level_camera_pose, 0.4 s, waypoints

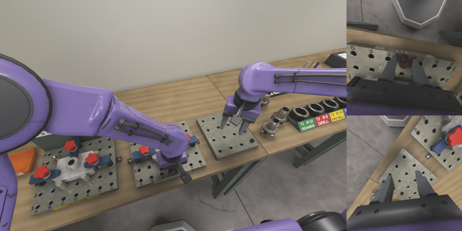R 209 441 322, 0 100 0, -93 0 38, 54. L -6 570 222, 0 100 0, -95 0 -30, 38. Base. Camera 588, 0 76 65, 100 0 0
R552610330500600500407500538054 L499642306500600500405500470038 B500500500

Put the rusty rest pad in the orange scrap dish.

L499643306500600500404500470038
